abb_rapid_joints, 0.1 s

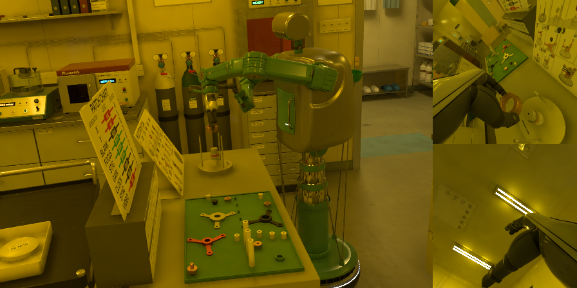R joints 41 70 -81 139 -105 -93 111, 377 -251 347, 93 0 36, -36 0 93, 96, tips 15 -12 123, 21 106 124, 4 106 125. L joints 115 5 -112 77 95 -108 150, 511 106 198, 0 0 -100, -9 -100 0, 27, tips 15 -17 124, 15 -74 125, 6 -45 63. Torso joints 329. Base. Camera 891 1845 702, -21 -93 -31, -97 24 -8
T_ROB_R: MoveAbsJ [41.3,70.3,-81.5,139.1,-105.3,-92.9,111.4], vmax, fine, tool0;
T_ROB_R: g_MoveTo 96.0;
T_ROB_R: Set_thumb [15.0,-12.1,123.1];
T_ROB_R: Set_index [21.2,105.7,124.2];
T_ROB_R: Set_middle [4.0,106.4,125.3];
T_ROB_L: MoveAbsJ [114.6,5.2,-111.9,77.4,95.0,-107.7,150.0], vmax, fine, tool0;
T_ROB_L: g_MoveTo 26.7;
T_ROB_L: Set_thumb [15.5,-17.4,124.4];
T_ROB_L: Set_index [15.2,-73.6,125.3];
T_ROB_L: Set_middle [6.2,-44.6,63.2];
Set_torso [328.6];
Set_base [0.0,0.0,0.0];

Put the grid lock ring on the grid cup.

T_ROB_R: Set_thumb [15.0,-12.0,123.1];
T_ROB_R: Set_index [21.2,105.6,124.3];
T_ROB_R: Set_middle [4.0,106.3,125.3];
T_ROB_L: g_MoveTo 11.1;
T_ROB_L: Set_thumb [16.2,-34.2,121.4];
T_ROB_L: Set_index [17.4,-57.5,122.4];
T_ROB_L: Set_middle [6.2,-44.7,63.1];
Set_base [0.0,0.2,0.0];
